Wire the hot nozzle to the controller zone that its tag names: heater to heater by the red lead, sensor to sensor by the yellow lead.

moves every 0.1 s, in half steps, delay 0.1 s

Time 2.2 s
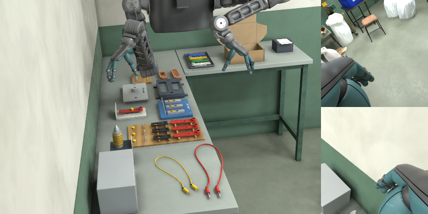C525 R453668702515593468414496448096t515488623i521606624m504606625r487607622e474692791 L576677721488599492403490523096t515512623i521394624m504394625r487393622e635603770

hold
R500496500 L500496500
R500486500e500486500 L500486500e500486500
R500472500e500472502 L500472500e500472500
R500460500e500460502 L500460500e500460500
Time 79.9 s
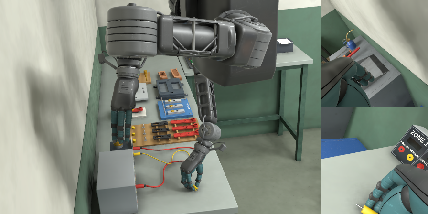C525 R518757617503600494415499447010t515533625i524558626m507560625r490540566e533638690 L465640530491599511508490599096t515512623i521394624m504394625r487393622e485557468

Rt500505499i499495499m500499500
Rt501513496i498492498m499497498r500500498
Rt502521493i498489497m499494497r500500497
Rt502522492i498488496m499491496
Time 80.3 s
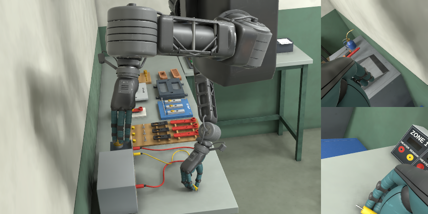C525 R518757617503600494415499447009t515533625i524556626m507557625r490540566e533638690 L465640530491599511508490599096t515512623i521394624m504394625r487393622e485557468

Rt502520493r500500497
Ri497488495r500500497
hold
Rr500501497
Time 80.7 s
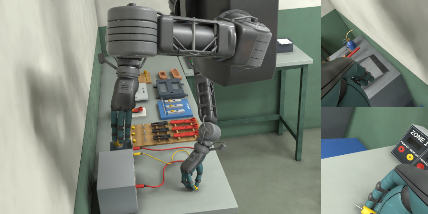C525 R518757617503600494415500448006t515535624i525555626m506556625r490540562e533638690 L465640530491599511508490599096t515512623i521394624m504394625r487393622e485557468

Rm500492496r500498501
Ri498491497r500498501
hold
Rr500498501
hold
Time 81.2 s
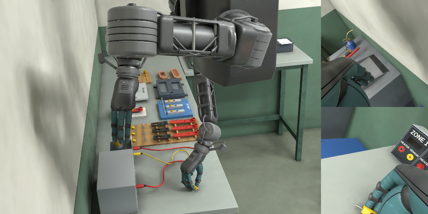C525 R518757617503600494415500448006t515535624i524556626m507556625r490539561e533638690 L465640530491599511508490599096t515512623i521394624m504394625r487393622e485557468

Rr500498501
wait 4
R502498500
R502492500
R502482500
R500474500
R500468502
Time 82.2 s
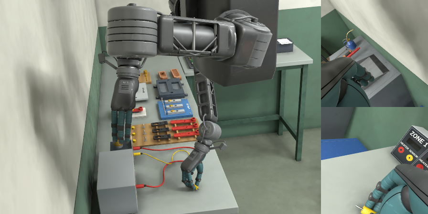C525 R518755617503600494415500447006t515535624i524556626m507557625r490536563e533637691 L465640530491599511508490599096t515512623i521394624m504394625r487393622e485557468

R500468500
R500480500
hold
hold
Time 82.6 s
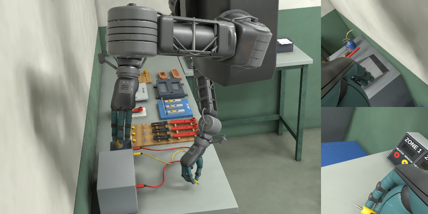C525 R518749617503600495415500447006t515535624i524556626m507557625r490536563e532633694 L465640530491599511508489599096t515512623i521394624m504394625r487393622e485557468

R498496500500506502500e496502499
R494492500499514504500
R487490501497524505500
R485488500496532509500
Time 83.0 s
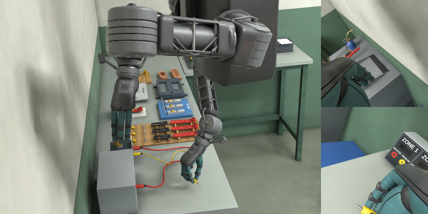C525 R518748617501600494413498452006t515535624i524556626m507557625r490536563e532633694 L465640530491599511508490599096t515512623i521394624m504394625r487393622e485557468

R485488500493534513500
R487488503492534515500
R484488504490534514500
R485490502491534512500
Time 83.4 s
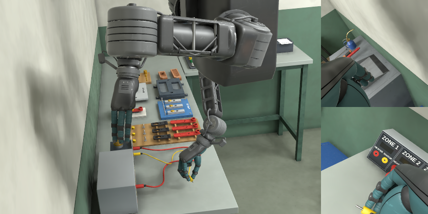C525 R514746617492599490404489474006t515535624i524556626m507557625r490536563e538634692 L465640530491599511508490599096t515512623i521394624m504394625r487393622e485557468

R481490503494534509500
R479490503495536505500
R479492503496536501500
R479492503494536499500
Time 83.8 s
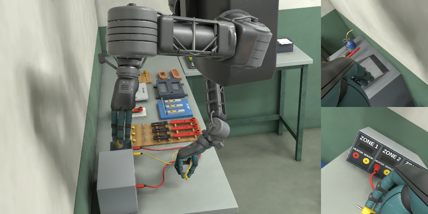C525 R510743618483598488402483500006t515535624i524556626m507557625r490536563e543636688 L465640530491599511508490599096t515512623i521394624m504394625r487393622e485557468

R478492505494538499500
R478494505496538499500
R479494503496536499500
R477496502496536501500
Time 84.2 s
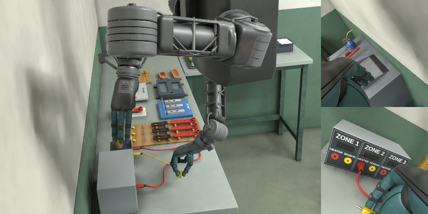C525 R505742619481597489405484528006t515535624i524556626m507557625r490536563e547638684 L465640530491599511508490599096t515512623i521394624m504394625r487393622e485557468

R476496504494538500500
R476498504494538499500e508514477
R476498506494536499500
R476500504494536499500
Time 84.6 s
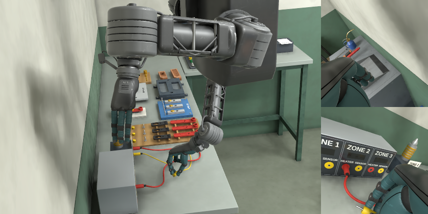C525 R500741620478597490416487553006t515535624i524556626m507557625r490536563e550640679 L465640530491599511508490599096t515512623i521394624m504394625r487393622e485557468

R478502505494536499500
R478502505494536500500
R476504506494536500500
R478504507494538499500
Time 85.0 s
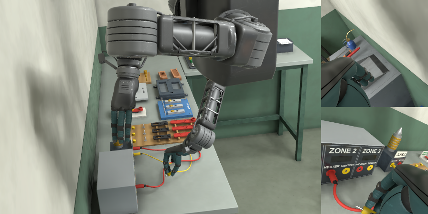C525 R495741621477597492433490574006t515535624i524556626m507557625r490536563e553643673 L465640530491599511508490599096t515512623i521394624m504394625r487393622e485557468

R476506504495538497500
R478508505495536495500
R478510505497536495500
R480510507497536497500e493520463
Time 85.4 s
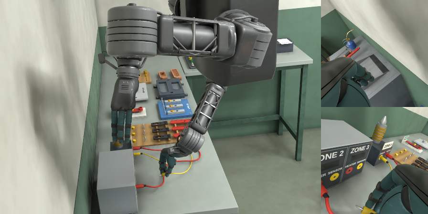C525 R490743622477597494456495589006t515535624i524556626m507557625r490536563e554647666 L465640530491599511508490599096t515512623i521394624m504394625r487393622e485557468

R481510503495536497500e490518465
R480512505494536499500e492518465
R485512502496530501500
R491508502498520501500
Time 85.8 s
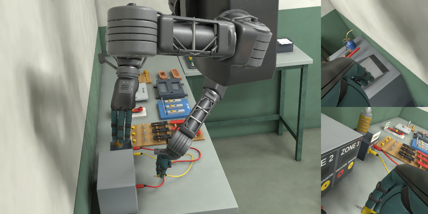C525 R486745623478597496481499598006t515535624i524556626m507557625r490536563e553651658 L465640530491599511508490599096t515512623i521394624m504394625r487393622e485557468

R495504503498510500500
hold
hold
hold
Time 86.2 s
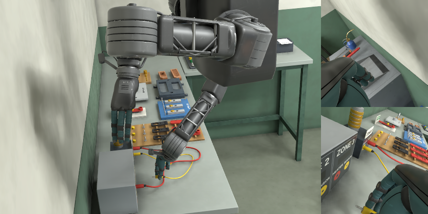C525 R484746624478597497490501600006t515535624i524556626m507557625r490536563e552652655 L465640530491599511508490599096t515512623i521394624m504394625r487393622e485557468

R490502499501500496500
R475504500502502492500
R459506498501504490500e458518493
R453506496500506485500e440522499
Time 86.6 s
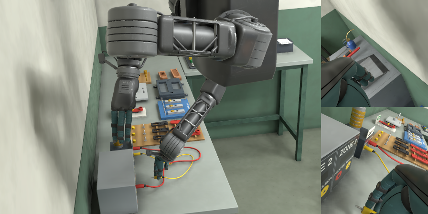C525 R482747624480598498491501600006t515535624i524556626m507557625r490536563e550653653 L465640530491599511508490599096t515512623i521394624m504394625r487393622e485557468

R452504500502506484500e444520494
R457504497502504486500
R466504495501502490500
R472502497500502494500
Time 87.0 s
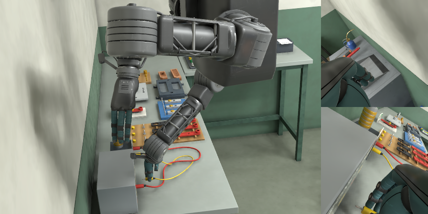C525 R473748623490600499495501600006t515535624i524556626m507557625r490536563e540658652 L465640530491599511508490599096t515512623i521394624m504394625r487393622e485557468

R477500500e480504499
R484500500e480502507
R488500499
R490500499
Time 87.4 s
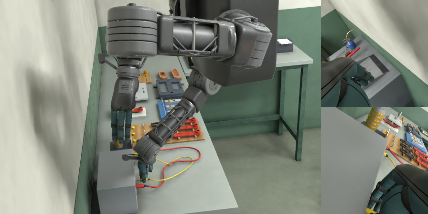C525 R468748623493600499495501600006t515535624i524556626m507557625r490536563e535659650 L465640530491599511508490599096t515512623i521394624m504394625r487393622e485557468

R494500499
R494500499
hold
hold
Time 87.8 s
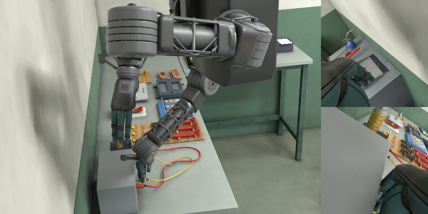C525 R467748623493600499495501600006t514535624i524556626m507557625r490536563e533659650 L465640530491599511508490599096t515512623i521394624m504394625r487393622e485557468

hold
R493498496508500502500
R487498495512500503500
R484498496498500501500
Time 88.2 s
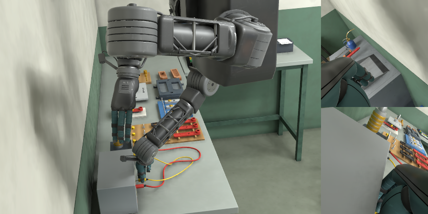C525 R466748623493600502496497600006t514535624i524556626m507557625r490536563e533659649 L465640530491599511508489599096t515512623i521394624m504394625r487393622e485557468

R485498500483500502500
R485498500
R486498497500500502500
R489498495506500501500
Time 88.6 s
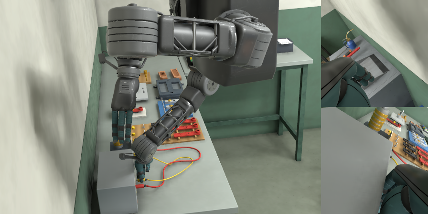C525 R465748623492600497496503600006t513535624i524556626m507557625r490536563e533659651 L465640530491599511508489599096t515512623i521394624m504394625r487393622e485557468

R493498496
hold
hold
R496500499t502510497i499495498m500495498r500499501
R500500500t499500500i500499500m500499500r500500499
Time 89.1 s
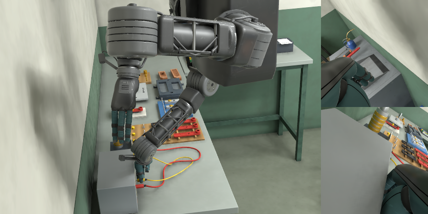C525 R465748623493600499496501600006t513535624i524556626m507557625r490536563e532660649 L465640530491599511508489599096t515512623i521394624m504394625r487393622e485557468

R504502499499496504500t500498500i500502500m500502500r500501500
R507504498499494506500t500496500i500504500m500504500r500501500
R513506497499492506500t501495499i500508499m500506499r500501501
R516508496499492506500t501496500i500508499r500502502
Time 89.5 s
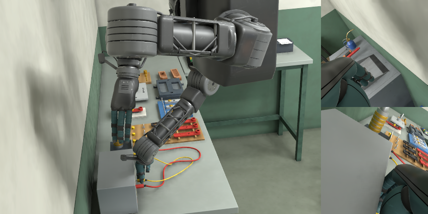C525 R466749623490599498493501600011t513533624i524558626m507560625r490537563e534659651 L465640530491599511508490599096t515512623i521394624m504394625r487393622e485557468

R511506497t501499500i500504499m499502500r500503503
hold
Rt501501500i500499500
hold
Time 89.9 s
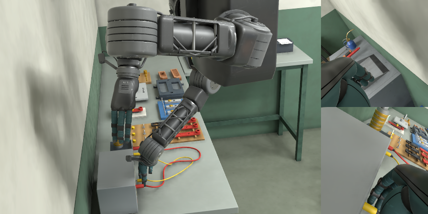C525 R468750622487599497490501599019t514530624i524565625m506564625r490539565e536658652 L465640530491599511508490599096t515512623i521394624m504394625r487393622e485557468

Rt501505500i500496500m500495500
hold
Ri500496500m500495500
Rt500504500i500496500m500499500
Rt500504500i500498500m500501500
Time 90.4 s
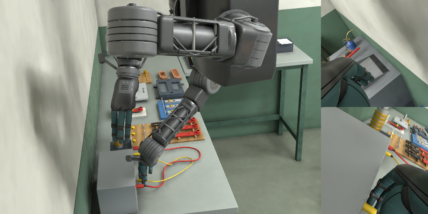C525 R468750622488599497490501599011t515534624i524561625m506559625r490540566e536658652 L465640530491599511508490599096t515512623i521394624m504394625r487393622e485557468

Rt500500499i499499500m500499500
R500500500t501512496i498493498m500492497r500501499
Rt503525489i497486495m499486494r500500497
Rt504534483i497482492m499483491
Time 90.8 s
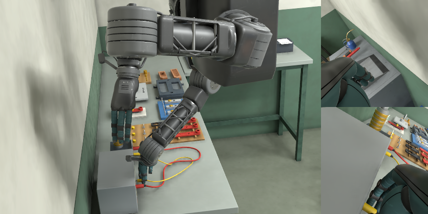C525 R468750622488599497490501599009t515535624i524561626m506559626r490540566e536658652 L465640530491599511508490599096t515512623i521394624m504394625r487393622e485557468

Rt504532483r500500497
Rt504532483i497482492r500500497
Rt503532484
Rr500501497
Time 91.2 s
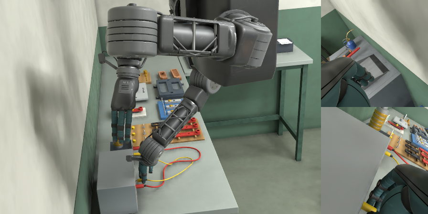C525 R468750622488599497490501600005t516538623i524559625m508557625r490540562e536658652 L465640530491599511508489599096t515512623i521394624m504394625r487393622e485557468

R497498497
R493496494501500502500r500501497
R485496492
R480494491499500504500
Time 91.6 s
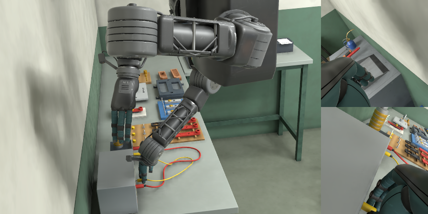C525 R468750622488599498490501600005t516538623i524559625m508557625r490541558e536659651 L465640530491599511508489599096t515512623i521394624m504394625r487393622e485557468

R472492489497500505500r500501498
R470492488
R466492489500498506500
R464492487506498508500e478506490
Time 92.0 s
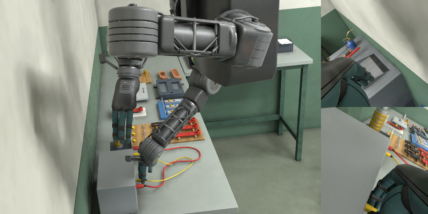C525 R467750622487599498491501600005t515538623i523559625m508558625r490542556e535659651 L466640530491599511508489599096t515512623i521394624m504394625r487393622e485557468

R466492487511500507500
R469492490501500504500
R473492493491498504500
R475492494497498503500
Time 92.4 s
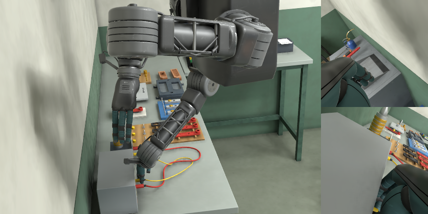C525 R466749621486599503491495600005t513539623i523559625m509559625r490542556e533660649 L465640530491599511508489599096t515512623i521394624m504394625r487393622e485557468

R477494494507498504500
R484496496501498502500
R492498498489498501500
R500500500488498499500
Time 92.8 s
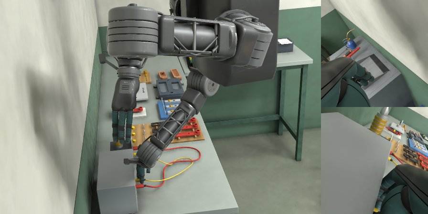C525 R466749622486599503491496600005t513538623i523559625m509559625r490542556e533660649 L465640530491599511508489599096t515512623i521394624m504394625r487393622e485557468

R508502500495498497500
R508502500
hold
hold
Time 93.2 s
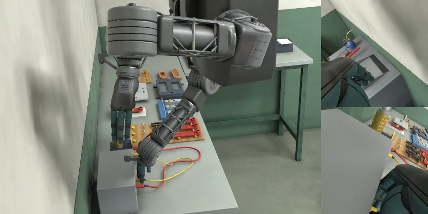C525 R466749622487599498490501600006t515538623i524559625m509559625r490542556e535659651 L465640530491599511508490599096t515512623i521394624m504394625r487393622e485557468

R502500499t501517493i498491497m497491496
R500500500t499500500i499500500m500499500
Rt500498500i500502500m501502500
R502498500t500496500i500504500m501504500
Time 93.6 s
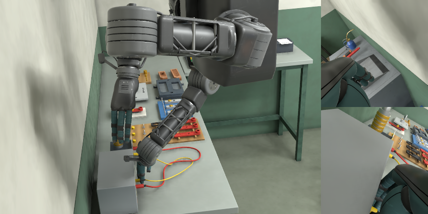C525 R466749622488599498490501599007t515537624i523560625m509559626r490542556e534659651 L465640530491599511508490599096t515512623i521394624m504394625r487393622e485557468

R502492499t500493500i501507500m500507499r500499503
R506482500t500493500i500507500m499506499r500499505
R516470502501500504500i500502500m498503500r500500506
R530464505499500510500m497500500r500499506
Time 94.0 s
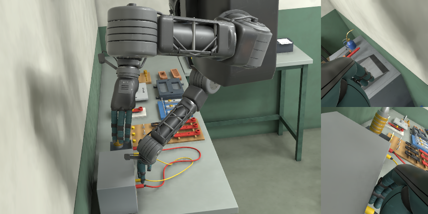C525 R467748622488599497490501599021t514530624i524566625m509566625r490541558e535658652 L465640530491599511508490599096t515512623i521394624m504394625r487393622e485557468

R550468507498500514500i500498500r500499505e544478536
R562474508498500516500t500500501e548474537
R558484507498500514500r500500502e544476528
R547492504499500510500e533480515
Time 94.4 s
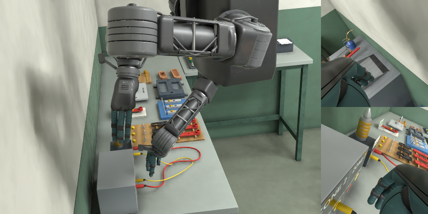C525 R477740623478597496490501599022t514528624i524565625m506566625r490540565e544654659 L465640530491599511508489599096t515512623i521394624m504394625r487393622e485557468

R525498500500500506500e517490506
R508500500
hold
hold
R508488502t501494500i500506500m500505500
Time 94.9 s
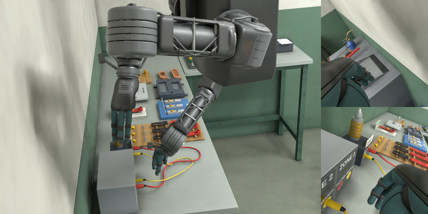C525 R482740623474596496490501599022t514528625i524565625m506566625r490540566e549651661 L465640530491599511508490599096t515512623i521394624m504394625r487393622e485557468

R518472503498500500500t501486500i500514500m500513500
R534450505498500501500t500487500
R544436505495500503500m500508500
R548428504495500503500e537458540
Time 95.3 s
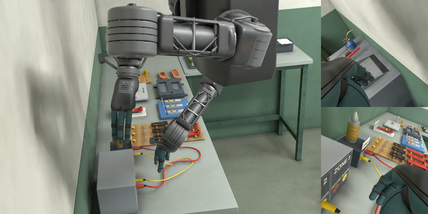C525 R486734624474596495490502599044t515517625i524577625m506577625r490540566e553648664 L465640530491599511508490599096t515512623i521394624m504394625r487393622e485557468

R547430504496500501500e531458539
R536444503498498501500
R526462503
R512482501500500502500
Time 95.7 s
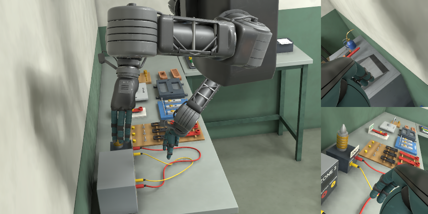C525 R495720625472596492490505599050t515514625i524579625m506579625r490540566e560640672 L465640530491599511508489599096t515512623i521394624m504394625r487393622e485557468

R504494499
hold
hold
hold
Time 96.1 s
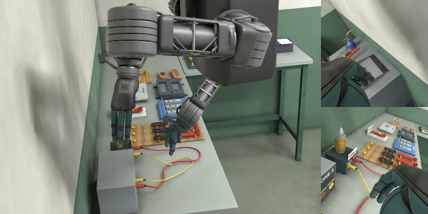C525 R497717625472596492490505599050t515514625i524579625m506579625r490540566e561638673 L465640530491599511508490599096t515512623i521394624m504394625r487393622e485557468

hold
hold
hold
hold
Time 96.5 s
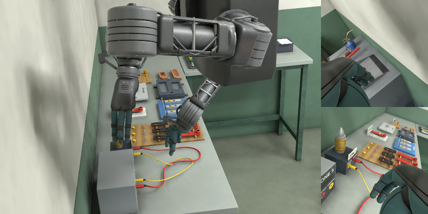C525 R497717625472596492490505599050t515514625i524579625m506579625r490540566e561638673 L465640530491599511508490599096t515512623i521394624m504394625r487393622e485557468

hold
hold
hold
hold
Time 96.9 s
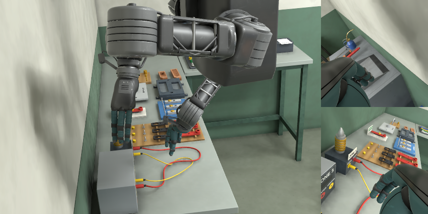C525 R497717625472596492490505599050t515514625i524579625m506579625r490540566e561638673 L465640530491599511508490599096t515512623i521394624m504394625r487393622e485557468

done
